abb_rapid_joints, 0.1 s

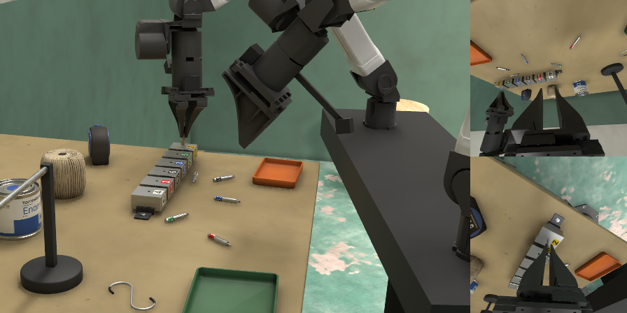R joints 16 37 81 62 80 -88, 471 -198 61, -4 17 -98, -97 -23 0, 7. L joints 38 -4 123 24 101 13, 359 97 143, 59 -22 -77, 36 93 0, 23. Camera 419 1121 461, -4 -95 -32, -100 2 4
T_ROB_R: MoveAbsJ [15.7,36.8,80.8,61.8,79.7,-87.6], vmax, fine, tool0;
T_ROB_R: g_MoveTo 6.6;
T_ROB_L: MoveAbsJ [37.5,-4.4,122.5,23.7,100.6,13.0], vmax, fine, tool0;
T_ROB_L: g_MoveTo 23.3;

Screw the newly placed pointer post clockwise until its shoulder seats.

T_ROB_R: MoveAbsJ [15.6,36.8,80.9,57.3,81.2,-61.7], vmax, fine, tool0;
T_ROB_R: g_MoveTo 0.0;
